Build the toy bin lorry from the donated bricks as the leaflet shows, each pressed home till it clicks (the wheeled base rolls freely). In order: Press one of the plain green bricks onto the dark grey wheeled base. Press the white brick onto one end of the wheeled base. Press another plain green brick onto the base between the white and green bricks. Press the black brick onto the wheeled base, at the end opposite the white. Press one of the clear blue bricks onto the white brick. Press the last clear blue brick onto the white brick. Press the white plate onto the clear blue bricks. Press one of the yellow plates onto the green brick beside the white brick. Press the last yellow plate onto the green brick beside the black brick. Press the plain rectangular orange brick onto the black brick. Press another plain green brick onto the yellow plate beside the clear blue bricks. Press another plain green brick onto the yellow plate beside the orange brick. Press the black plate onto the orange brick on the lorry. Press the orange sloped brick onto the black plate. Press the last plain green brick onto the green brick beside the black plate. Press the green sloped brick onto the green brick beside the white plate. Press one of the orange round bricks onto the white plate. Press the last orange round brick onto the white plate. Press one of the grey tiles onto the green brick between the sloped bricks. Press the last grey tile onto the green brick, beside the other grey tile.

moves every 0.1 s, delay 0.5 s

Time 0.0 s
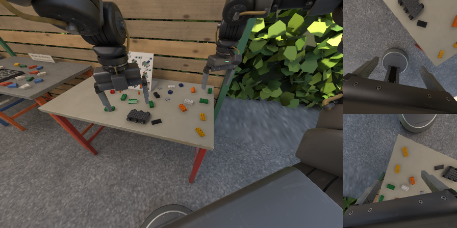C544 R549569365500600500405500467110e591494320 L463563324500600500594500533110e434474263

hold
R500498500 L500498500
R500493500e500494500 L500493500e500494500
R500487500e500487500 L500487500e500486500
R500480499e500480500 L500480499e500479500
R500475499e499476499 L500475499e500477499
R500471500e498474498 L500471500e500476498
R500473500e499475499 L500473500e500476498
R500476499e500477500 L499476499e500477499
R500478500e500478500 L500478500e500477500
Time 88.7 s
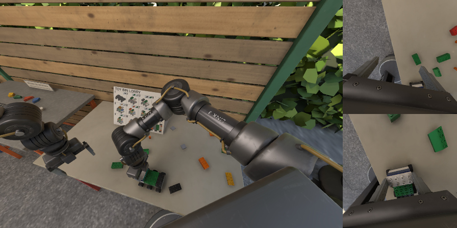C544 R461659303499600501528499596062e504561333 L393633304499600500563500578110e359531266

R501511499
R501509499
R501506499
R501504499
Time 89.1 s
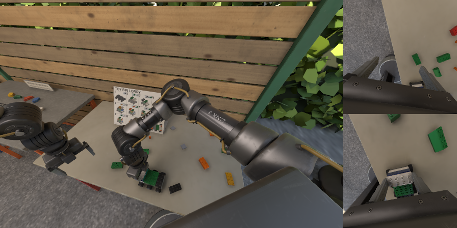C544 R460659303499600501528499596063e504561333 L393633304499600500563500578110e360531266

R501501499
R501499499
R500497499
R500496500
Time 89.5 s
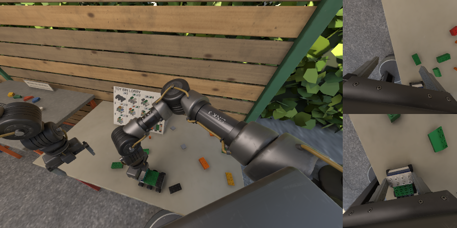C544 R461659303500600501528499596062e505560333 L393633304500600500563500578110e360531265

hold
hold
hold
hold
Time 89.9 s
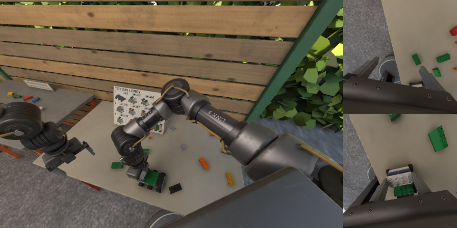C544 R461658302500600500528500596062e505560333 L394633304500600500563501578110e360531265

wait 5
R499500500
hold
R499501500
R500503500
R500505500
R500504499
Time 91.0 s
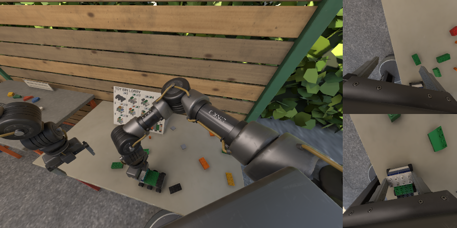C544 R461658302500600500528500596062e505560333 L394633304500600500563501578110e360531265

R500503499
R500504499
R500507499
R500510499
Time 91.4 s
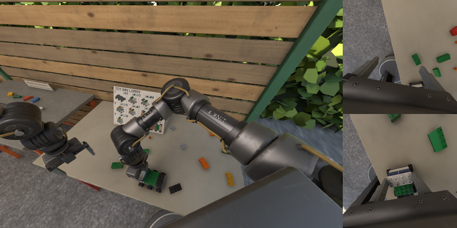C544 R461658302500600500528500596062e505560333 L394633304500600500563500578110e360531265

R500512500
R500512500
hold
hold
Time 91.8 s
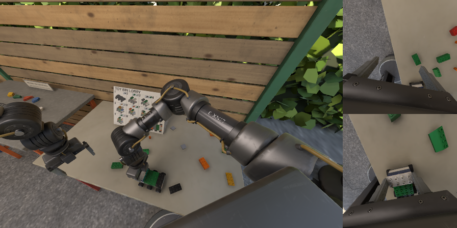C544 R461659302500600500528500596062e504561332 L393633304500600500563501578110e360531265

hold
hold
hold
hold
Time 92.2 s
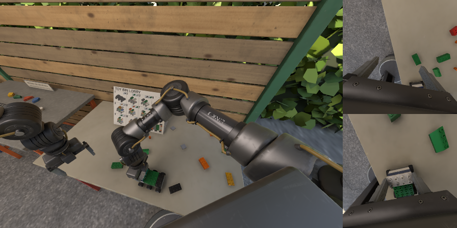C544 R460660303500600500528500596063e504562333 L393633304500600500563500578110e360531265

hold
hold
hold
hold
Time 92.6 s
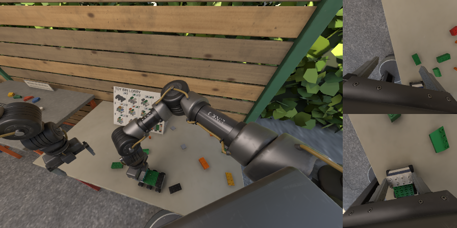C544 R460660303500600500528500596063e504562333 L393633304500600500563500578110e360531265

R501505499
R501501499500500500515
hold
R500500500
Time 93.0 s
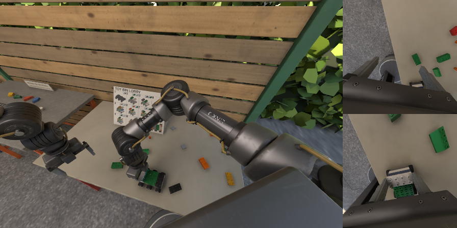C544 R460660303500600500528500596062e504562333 L393633304500600500563500578110e360531265

hold
hold
hold
hold
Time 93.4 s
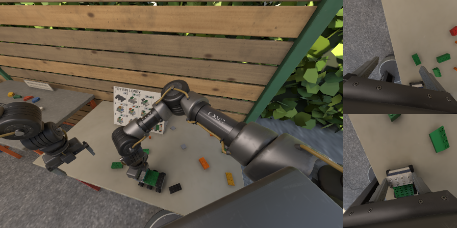C544 R461660302500600500528500596062e505561332 L394633304500600500563501578110e360531265

hold
R503489500
R509479500
R526477503
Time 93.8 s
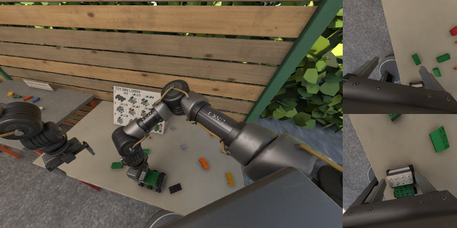C544 R461660302500600500528500596077e505562333 L394633304500600500563501578110e360531265

R545484505e530483519
R556491506e540490522
R560497506e542495520
R561503506
R558507506
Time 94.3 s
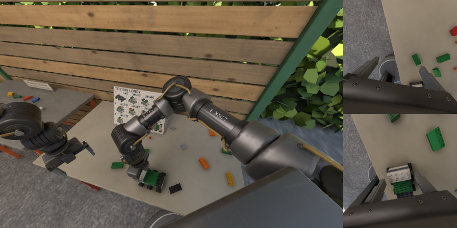C544 R465654303499600500528500596077e508557335 L394633304500600500563500578110e360531265

R550517505
R540526504
R525527502
R511520501
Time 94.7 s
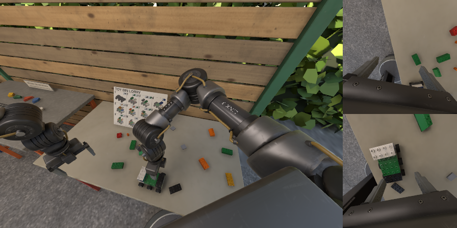C544 R487653305499600500528500596077e524555343 L393634304500600500563501577110e360531265

R502511501
hold
R500501500
hold
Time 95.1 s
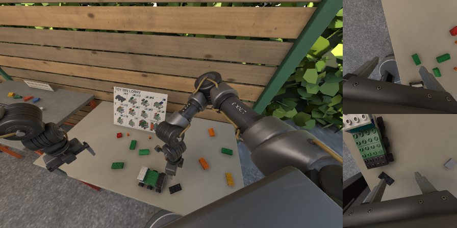C544 R502660306499600500528500596077e536560347 L393634304500600500563501578110e360531265

hold
R500498500 L500498500
R500492500e498491500 L500493500e499493499
R500484500e498483500 L500485500e499485499
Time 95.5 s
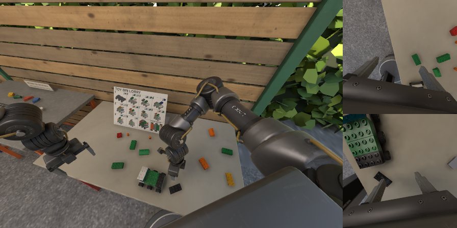C544 R504664307500600500528500596077e540565347 L394634304500600500563500578110e360531265

R500477500e499476500 L500476500e499478498
R500474499e499475500 L501473499e499476498
R500476499e499477500 L501475499e499477499
R500477500e500478500 L500477500e499478500
